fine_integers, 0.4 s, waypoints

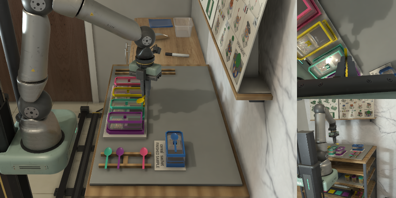R 436 80 116, 1 -2 -100, 90 -43 2, 5. Base. Camera 456 -1049 799, -1 85 -53, 100 1 0
43630,7996,11646,26368,16655,20,473,0,0,0

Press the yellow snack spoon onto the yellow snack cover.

40984,12017,11586,30017,8932,85,0,0,64,0
